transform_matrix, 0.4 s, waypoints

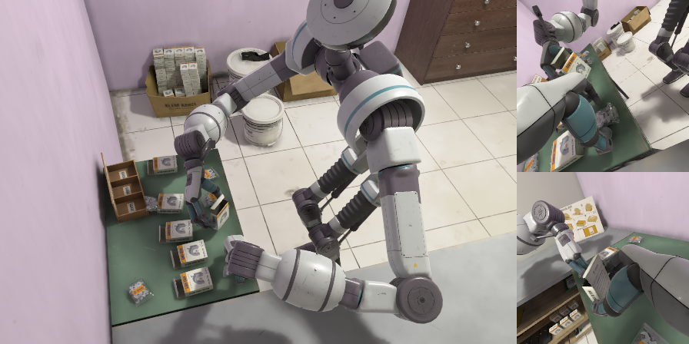R 553 132 870, -51 57 -65, 75 66 0, 62, tips 23 18 153, 29 101 155, 6 101 154. L 544 304 818, 11 0 -99, 4 100 0, 37, tips 22 -18 143, 22 -97 144, 8 -54 93. Base. Camera 728 979 2036, -23 -63 -74, -95 31 3
right matrix: -0.427 0.749 -0.506 0.553 0.484 0.662 0.572 0.132 0.763 0.000 -0.646 0.870; gripper: 0.062; thumb: 0.023 0.018 0.153; index: 0.029 0.101 0.155; middle: 0.006 0.101 0.154
left matrix: -0.993 0.044 0.107 0.544 0.044 0.999 -0.002 0.304 -0.107 0.002 -0.994 0.818; gripper: 0.037; thumb: 0.022 -0.018 0.143; index: 0.022 -0.097 0.144; middle: 0.008 -0.054 0.093
base: 0.000 0.000 0.000

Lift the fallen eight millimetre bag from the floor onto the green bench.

right matrix: -0.427 0.750 -0.505 0.553 0.485 0.661 0.573 0.132 0.763 0.000 -0.646 0.869; gripper: 0.047; thumb: 0.024 0.031 0.152; index: 0.029 0.094 0.154; middle: 0.006 0.095 0.153
left matrix: -0.993 0.044 0.106 0.544 0.044 0.999 -0.003 0.305 -0.106 0.002 -0.994 0.850; gripper: 0.045; thumb: 0.021 -0.014 0.150; index: 0.022 -0.103 0.151
